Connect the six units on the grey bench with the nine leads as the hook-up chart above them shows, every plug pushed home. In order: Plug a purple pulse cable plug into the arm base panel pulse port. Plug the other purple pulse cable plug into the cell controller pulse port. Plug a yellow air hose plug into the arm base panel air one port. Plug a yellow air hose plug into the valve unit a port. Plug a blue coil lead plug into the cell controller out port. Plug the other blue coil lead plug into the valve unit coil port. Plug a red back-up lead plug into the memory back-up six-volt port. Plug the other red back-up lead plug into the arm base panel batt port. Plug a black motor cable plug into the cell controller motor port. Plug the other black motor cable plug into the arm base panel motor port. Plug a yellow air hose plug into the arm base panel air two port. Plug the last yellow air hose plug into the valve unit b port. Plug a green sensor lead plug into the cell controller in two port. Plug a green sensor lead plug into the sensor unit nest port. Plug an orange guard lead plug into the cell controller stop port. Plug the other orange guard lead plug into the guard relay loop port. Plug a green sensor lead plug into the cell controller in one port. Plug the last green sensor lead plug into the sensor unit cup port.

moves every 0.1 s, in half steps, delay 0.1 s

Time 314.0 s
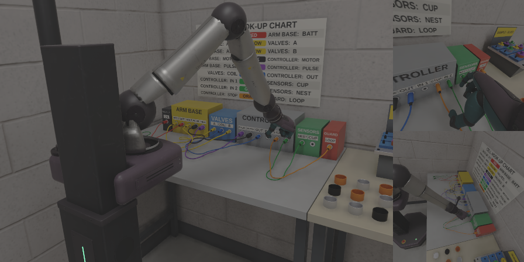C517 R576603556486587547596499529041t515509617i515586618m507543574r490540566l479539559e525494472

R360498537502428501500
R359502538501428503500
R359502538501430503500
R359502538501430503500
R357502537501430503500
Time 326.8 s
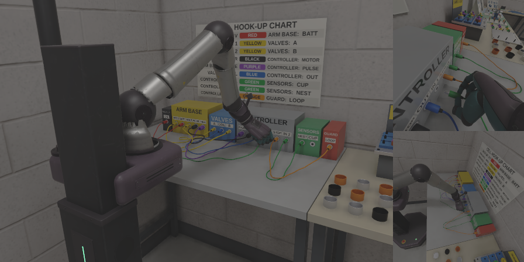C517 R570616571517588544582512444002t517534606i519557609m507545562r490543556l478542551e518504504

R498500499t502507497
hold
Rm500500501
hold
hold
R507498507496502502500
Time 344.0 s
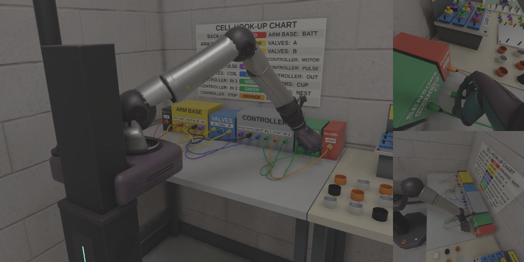C517 R609616544505585552580528446002t517534606i519557609m506545563r490543556l478542551e532509484

hold
R498498499
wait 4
R497496501
hold
hold
hold
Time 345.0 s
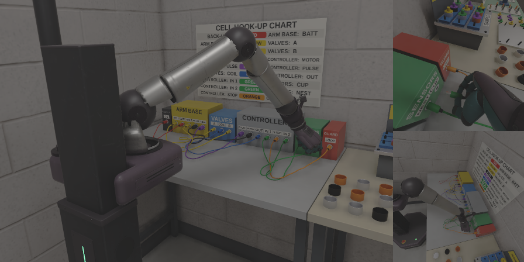C517 R609616544505585552580528446002t517534606i519557609m506545563r490543556l478542551e532509484

hold
R505498511495506504500
R512498521490512508500e502526528
R517498529487514508500e505538538
R517498529487514508500
R511498522491510506500
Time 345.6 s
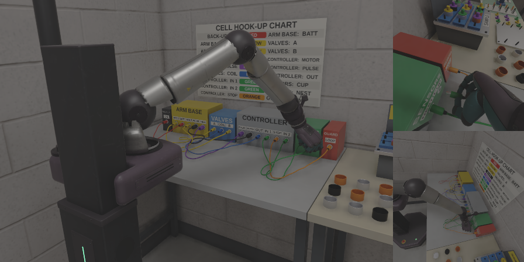C517 R611616547505588547576527441002t517534606i519557609m506545563r490543556l478542551e532514489

R507496515
R505496511
R505498506
R504498505
R504498505
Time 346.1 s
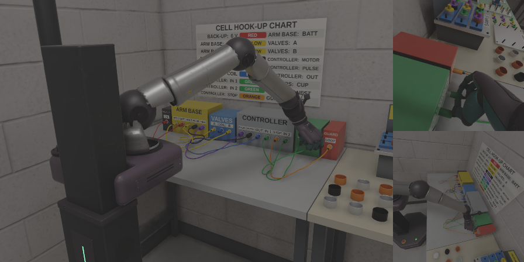C517 R613616550505589544573527437002t517534606i519557609m506545563r490543556l478542551e533517491

R503496507
R503496509
hold
hold
Rt506518490i504481485
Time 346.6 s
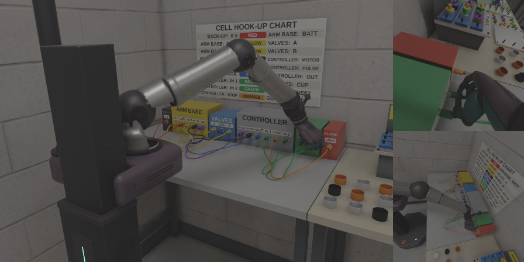C517 R614616550505590544573527437002t516534606i519557609m506545563r490543556l478542551e533518491

hold
hold
hold
R493496495
R485496483
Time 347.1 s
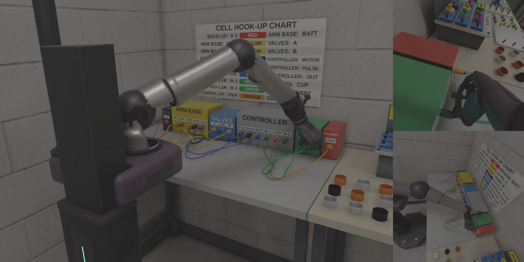C517 R613616550505589544573527437002t516534606i518557608m506545563r490543556l478542551e533518491

R477496470
R473498459
R472498456
R475498463
R481498475
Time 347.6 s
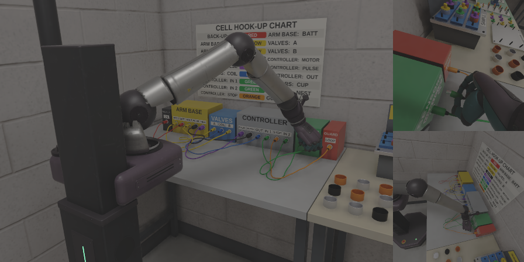C517 R610616545505589545573527437002t518534606i519557608m506545563r490543556l478542551e531511488

hold
hold
R498498496
hold
hold
hold
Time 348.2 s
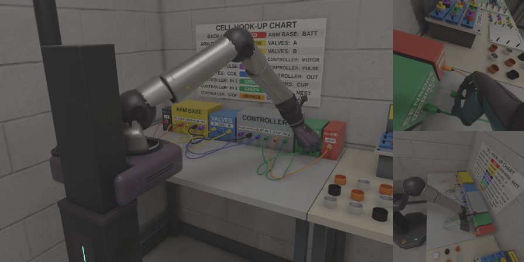C517 R608616542505589545573527437002t518534606i519557608m506545563r490543556l478542551e531510487

R508500513500494500500
R519500525500490500500
R526502535500486500500
R528502534500486500500
R521502526
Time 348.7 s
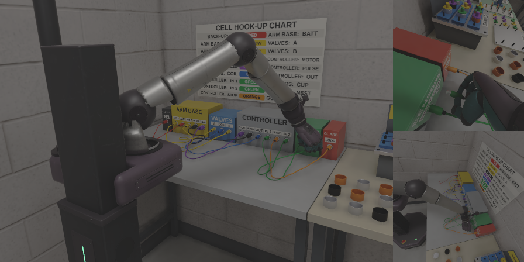C517 R611616547502589545577527442002t518534606i519557608m506545563r490543556l478542551e533514487

R512500518
R506498512t503518491
R503498509
R504498508
R503498507
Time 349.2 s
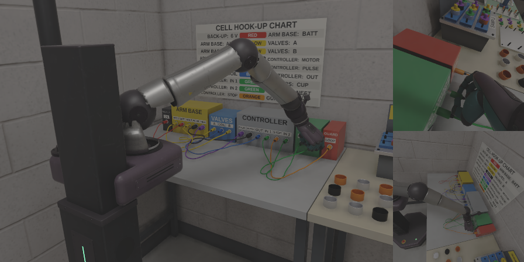C517 R614616550501589545578527443002t518534606i519557608m506545563r490543556l478542551e534518488

R503498507
R501496506
hold
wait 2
R501496506500502500500t503520489i505479484
R503496509500504500500t503521488i505479483
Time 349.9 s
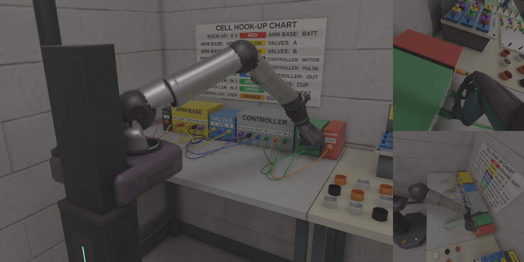C517 R614617550501590545578527443002t518534606i518557608m506545563r490543556l478542551e535519489

R503496514
R504494515501504498500
R504494515501504498500
R505494518
R504494519
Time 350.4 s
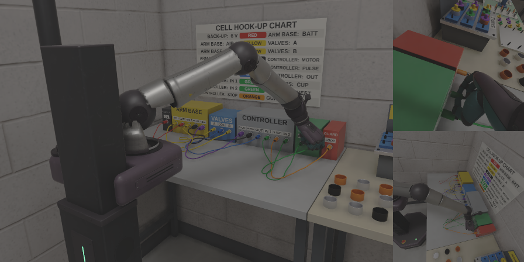C517 R615616552503590544576527441002t517534606i518557608m506545563r490543556l478542551e534520490

R504494519
R504496519
R504498519
R503498514
R506498512
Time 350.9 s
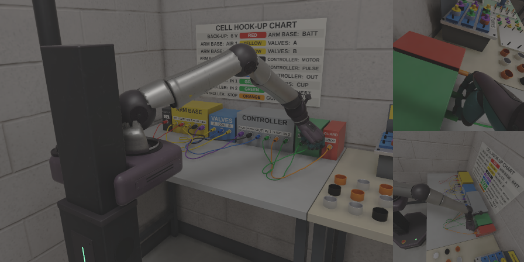C517 R615616553503590544575527440002t516534606i518557608m506545563r490543556l478542551e535522491

R506494512
R505492511504500498500t504522487i505479485
R502494504512500489500e493478500
R499498497521500483500
R498498496521498483500
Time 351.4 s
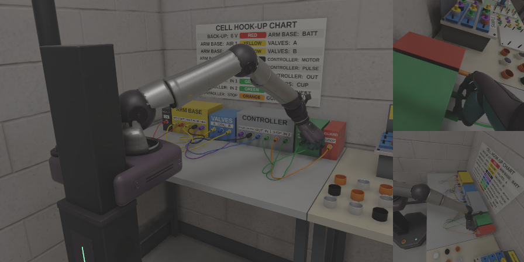C517 R616616553505588547576527441001t516535606i518557608m506545563r490543556l478542551e534519491

R497498498
hold
hold
hold
hold
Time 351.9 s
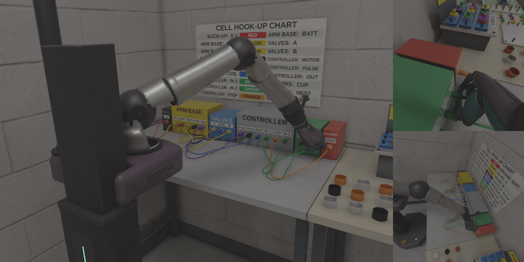C517 R616617553510584554578527443001t516535606i518557609m506545563r490543556l478542551e533516490

R498496499t502512494i502488493
R497496498t500500499i500499500
R498496496t500498500i500502500
R496494495t500496500i500504499
R495480494t500492501i499509499m500499503r500499502l500499501
R491460489t501497500i500503499m500499505r500498503
R481438475t500489501i499512500m500499507r500498506l501498505
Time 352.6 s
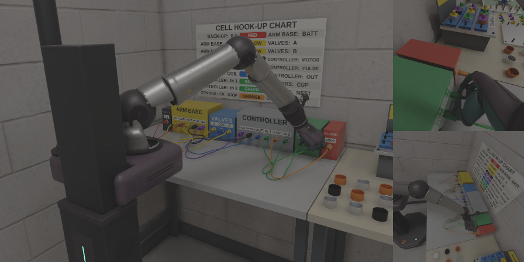C517 R615615552510584554578527444011t516528607i518564608m506544564r490542557l478542551e532514489

R471424458t500493500i499506500m500500506r500499504l501499503
R458416441498500499500t498486505i497516505m500500506l501498504
R450414429496500495500t499486513i498520516r500500502l500499504
R442416423492500490500t501480516i499519516m500500503e428396474
R437422415489500485500t501486512r500500502e413396488
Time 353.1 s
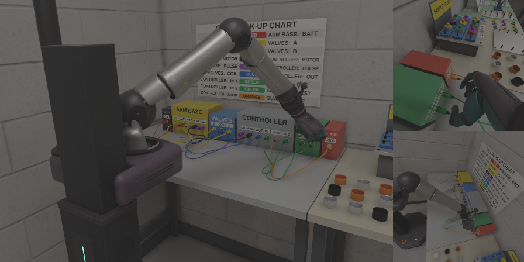C517 R609600543512584553578525443038t516512616i515586620m506544573r490541562l478539557e524497482

R434424413485500483500i500505502r500500502l501500502
R434428410485500480500t499499501
R434430413485500480500t500499500i500502500r500500502
R437436415485500480500t499498500
R446446431487500484500t499498500
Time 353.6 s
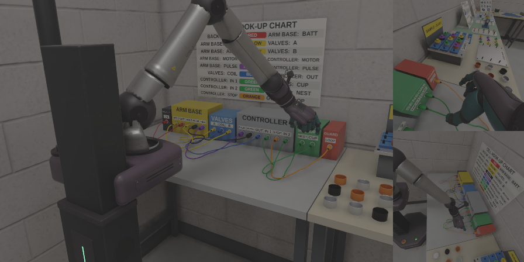C517 R597586526523586545581510442054t516501624i515595625m506544574r490541565l479539560e505479481

R460458445489500488500
R474474467493500493500
hold
hold
R498498496
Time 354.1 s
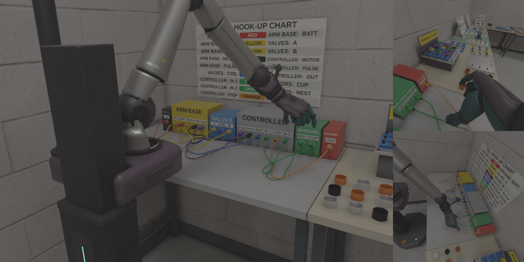C517 R591579517529587540581500441055t515499624i515595625m506544574r490541565l479539560e497474480

hold
hold
hold
hold
hold
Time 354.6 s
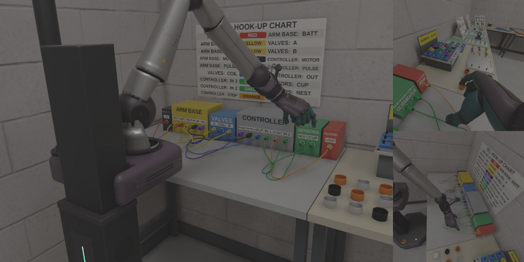C517 R591579517529587540581500441055t515499624i515595625m506544574r490541565l479539560e497474480

hold
hold
hold
hold
hold
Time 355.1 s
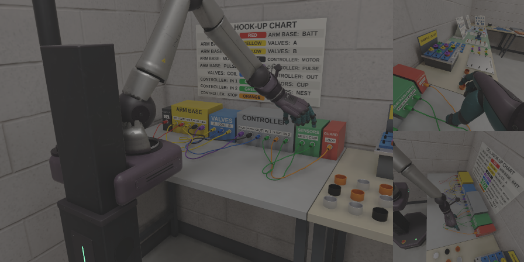C517 R591579517529587540581500441055t515499624i515595625m506544574r490541565l479539560e497474480

done
